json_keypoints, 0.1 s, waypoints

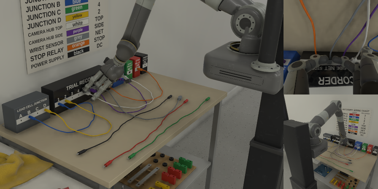R 735 36 53, 51 7 -86, -5 100 6, 9, tips 0 -19 158, 30 104 173, 0 14 161, -30 95 176. Base. Camera -388 1323 761, 52 -76 -40, -82 -58 3
{"arm": {"points": [673.9, 27.5, 155.6, 735.5, 21.9, 51.8, 734.1, 50.7, 53.4], "thumb": [0.0, -18.6, 158.2], "index": [30.3, 103.9, 172.9], "middle": [0.0, 13.6, 161.1], "ring": [-30.3, 94.8, 176.3]}, "base": [0.0, 0.0, 0.000]}

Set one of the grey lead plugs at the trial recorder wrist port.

{"arm": {"points": [686.3, 25.0, 154.7, 748.2, 27.2, 51.4, 746.4, 47.1, 52.8], "thumb": [0.0, -1.6, 148.2], "index": [30.3, 107.9, 169.9], "middle": [0.0, -11.5, 144.1], "ring": [-30.3, 94.8, 175.2]}, "base": [0.3, 0.0, 0.001]}
